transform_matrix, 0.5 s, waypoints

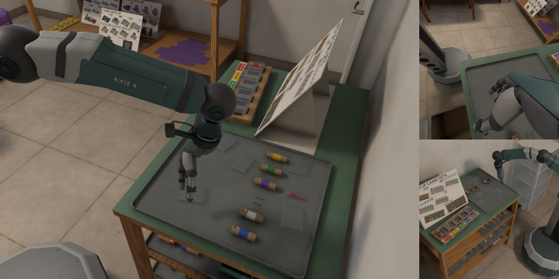R 265 -561 111, -58 -15 -80, 60 59 -54, 46, tips 15 5 124, 15 89 125, 6 43 74. Base. Camera -128 -807 694, 66 31 -68, 43 -90 0
matrix: -0.550 0.600 -0.580 0.265 0.796 0.586 -0.148 -0.561 0.251 -0.544 -0.801 0.111; gripper: 0.046; thumb: 0.015 0.005 0.124; index: 0.015 0.089 0.125; middle: 0.006 0.043 0.074
base: 0.000 0.000 0.000

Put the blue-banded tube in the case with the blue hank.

matrix: -0.063 0.788 -0.613 0.267 0.998 0.069 -0.013 -0.594 0.032 -0.612 -0.790 0.111; gripper: 0.047; index: 0.015 0.090 0.125; middle: 0.006 0.044 0.073
base: 0.000 0.000 0.001
